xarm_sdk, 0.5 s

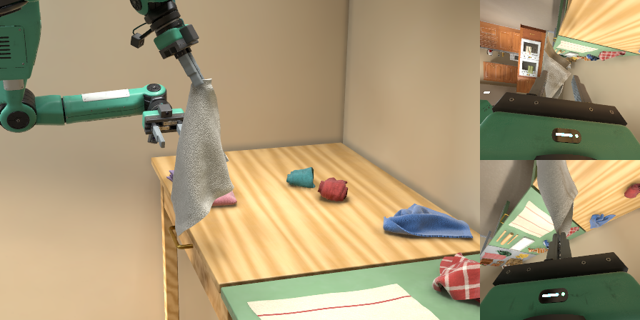R 469 -49 555, 43 -27 -86, 54 84 0, 3. L 457 215 347, 8 -94 -33, 100 9 0, 51. Base. Camera 153 -1532 846, 25 92 -30, 96 -27 0
right.set_servo_cartesian([469.3, -48.8, 555.0, 180.0, 30.4, 147.4])
right.set_gripper_position(24)
left.set_servo_cartesian([457.0, 215.4, 346.5, 179.6, 70.5, 94.6])
left.set_gripper_position(391)
base.move(0.0, 0.0, 0.0)

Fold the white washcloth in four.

right.set_servo_cartesian([473.0, -52.2, 554.8, 179.9, 30.1, 167.6])
right.set_gripper_position(35)
left.set_servo_cartesian([457.7, 209.2, 348.8, 179.7, 71.3, 92.0])
left.set_gripper_position(367)
base.move(0.0, -0.1, 0.0)
